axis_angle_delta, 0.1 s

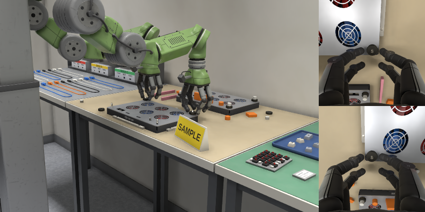R 484 -197 47, 3 1 -100, -6 100 0, 31, tips 19 -24 147, 18 23 147, -18 23 146, -18 -23 146. L 487 69 47, 2 0 -100, 4 100 0, 31, tips 18 23 147, 18 -24 147, -18 -23 147, -18 24 146. Base. Camera -424 -1016 382, 64 72 -26, 75 -66 1

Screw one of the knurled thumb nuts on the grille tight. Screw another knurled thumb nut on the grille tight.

right position: -0.3 0.8 0.0; rotation: -0.01 -0.01 1.00 29.5; gripper: 3.1; thumb: 0.0 0.0 0.0; index: 0.0 0.0 0.0; middle: 0.0 0.0 0.0; ring: 0.0 0.1 0.0
left position: -0.2 0.9 0.0; rotation: 0.01 -0.01 1.00 29.5; gripper: 3.1; thumb: 0.0 0.0 0.0; index: 0.0 0.0 0.0; middle: 0.0 0.0 0.0; ring: 0.0 0.0 0.0
base: 0.0 0.0 0.0
